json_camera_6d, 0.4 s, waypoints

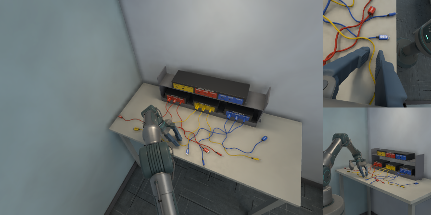R 92 212 1013, 62 72 31, -56 69 -47, 20. Base. Camera 945, -13 -63 -77
{"arm": {"position": [0.092, 0.212, 1.013], "rotation": [0.547, -0.118, -0.829, -0.558, 0.687, -0.466], "gripper": 0.020}, "base": [0.000, 0.000, 0.000]}

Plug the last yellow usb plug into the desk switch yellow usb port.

{"arm": {"position": [0.069, 0.183, 0.994], "rotation": [0.659, -0.175, -0.732, -0.358, 0.783, -0.509], "gripper": 0.020}, "base": [0.000, 0.000, 0.000]}
